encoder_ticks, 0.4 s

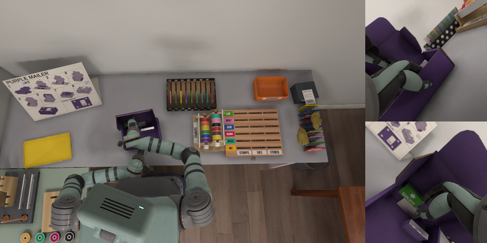R joints 46 7 -63 88 32 -96 96, 446 80 923, 12 -1 -99, 98 18 11, 22, tips 13 21 105, 18 56 105, 3 57 105. L joints 22 26 -75 106 -8 -80 110, 345 17 836, 32 -13 -94, -93 13 -33, 0, tips 13 -40 103, 19 -52 104, 5 -47 103. Torso joints 363. Base. Camera 102 -189 2206, 27 0 -96, -3 -100 -1
2572,2130,1328,3047,2407,951,3137,22,13,21,105,18,56,105,3,57,105,2295,2347,1192,3253,1960,1135,3297,0,13,-40,103,19,-52,104,5,-47,103,363,0,0,2048

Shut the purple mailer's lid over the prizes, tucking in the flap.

2628,2080,1325,2928,2408,1032,3125,23,13,21,105,18,56,105,3,56,105,2295,2347,1192,3254,1961,1134,3296,0,12,-69,84,18,-44,102,4,-32,95,362,0,0,2048
